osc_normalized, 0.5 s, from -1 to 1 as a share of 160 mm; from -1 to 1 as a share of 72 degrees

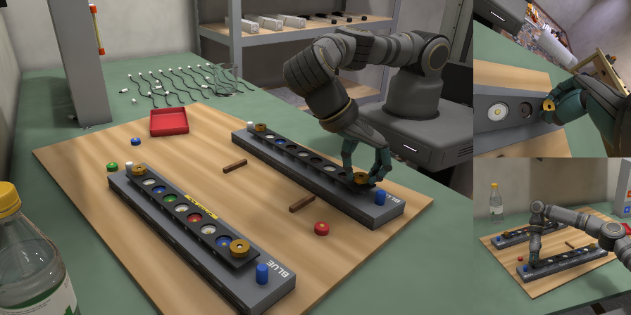R 475 249 73, 1 0 -100, -83 55 0, 21, tips 14 22 105, 18 55 105, 3 56 105. Base. Camera 911 654 411, -38 -80 -47, -90 44 -3

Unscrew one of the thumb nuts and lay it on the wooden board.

[-0.001, 0.000, 0.016, 0.001, 0.004, 0.017, 0.85, 0.000, 0.000, 0.000, 0.000, 0.000, 0.000, 0.000, 0.000, 0.000, 0.000, 0.000, 0.000]
